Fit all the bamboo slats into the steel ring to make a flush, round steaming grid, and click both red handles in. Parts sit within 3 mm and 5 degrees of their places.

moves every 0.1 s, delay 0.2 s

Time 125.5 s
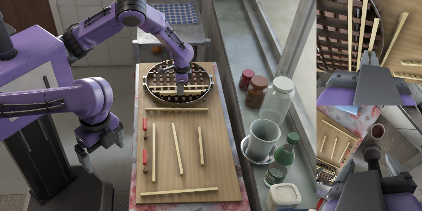C547 R462675366500600500432500427094e379633367 L520754506500600500503500400009e476634477

hold
L499505499501501501500
L499509499
L499511499
L499511499
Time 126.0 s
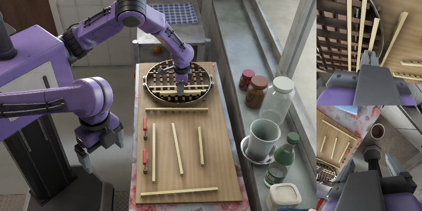C547 R462675366500600500432500427094e379633367 L520755506500600501502501400009e476635476

L499510500
L499509500
hold
L500503499
hold
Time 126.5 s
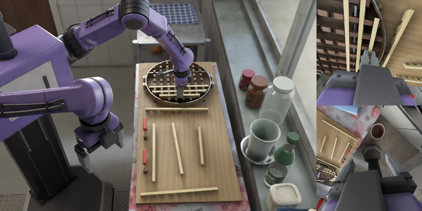C547 R462675366500600500432500427094e379633367 L519759506499600501502501400009e478637477

hold
L500501499500500500510
L500501499500500500509
hold
hold
hold
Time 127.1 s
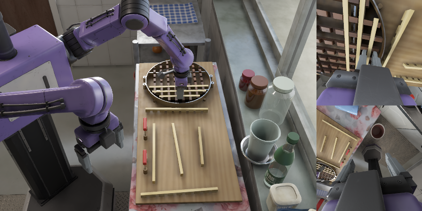C547 R462675366500600500432500427094e379633367 L520759506500600501502501400018e478637477

hold
L500497497
L500492493
L499489482
L498491466
L497494451500499500500e484497468
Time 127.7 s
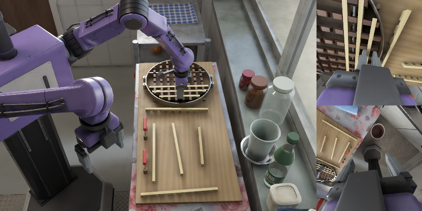C547 R462675366500600500432500427094e379633367 L520758504500600501502501400018e477637476

L497496440e481499462
L497498435e480501462
L497499434499499500500e479503464
L497500434e479505467
L497500434499499500500
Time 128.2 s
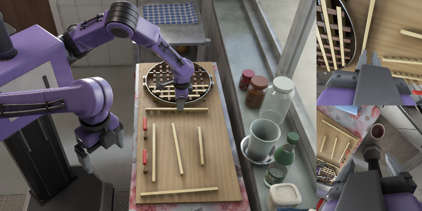C547 R462675366500600500432500427094e379633367 L518755478500600501503501400018e468635459

L497501434
L497501434500499500500
L497502434
L497503434e488510482
L497504435499499500500e496508491
